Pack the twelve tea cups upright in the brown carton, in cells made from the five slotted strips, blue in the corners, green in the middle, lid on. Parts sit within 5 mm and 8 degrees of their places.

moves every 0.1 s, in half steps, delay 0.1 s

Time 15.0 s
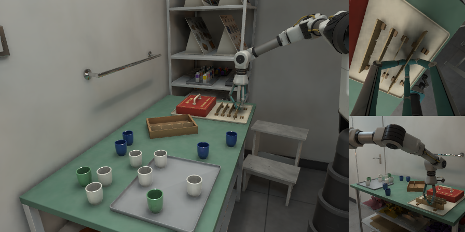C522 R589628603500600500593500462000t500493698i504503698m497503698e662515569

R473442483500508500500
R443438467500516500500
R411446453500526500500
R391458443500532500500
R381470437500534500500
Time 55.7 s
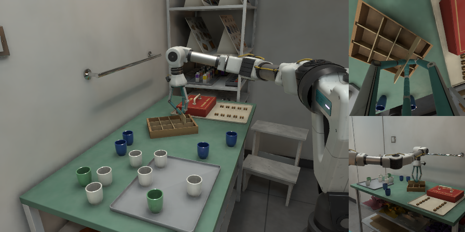C522 R505616554513599497597488519000t500491697i504501699m497501699e581557534

R501514497
R501514497
R504512498
R502506499
R502502499503500501500
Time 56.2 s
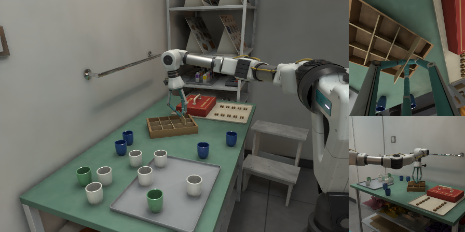C522 R505620554517598497597484519000t500491697i504501699m497501699e579558533

R503502496505500502500
R503504494508500502500
R502508492511500503500
R503510494
R502518495505500502500
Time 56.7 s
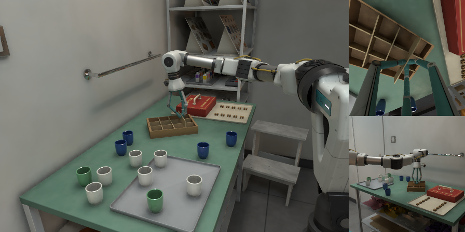C522 R505621554516599502597484518000t500491697i504501699m497501699e581558534

R502526495503500501500t500515494i476487487m524486487
R502532495t500505498i492495496m508495496
R503532496t500499500i501500500m499500500
R503522496t500499500i501501500m499501500
Rt500499500i501501500m499501500
